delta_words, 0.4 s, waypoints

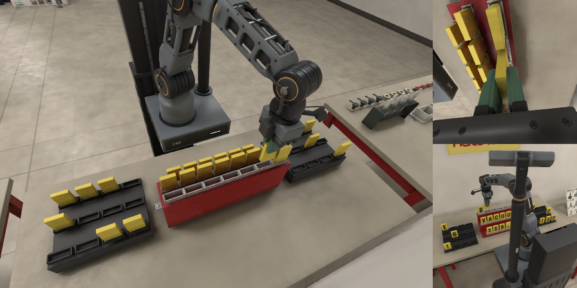R 173 412 359, 0 100 0, 39 0 -92, 11. Base. Camera 658, 5 76 65, 100 -6 0

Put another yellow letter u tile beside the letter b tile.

R down 15 tipaway 0 close 11
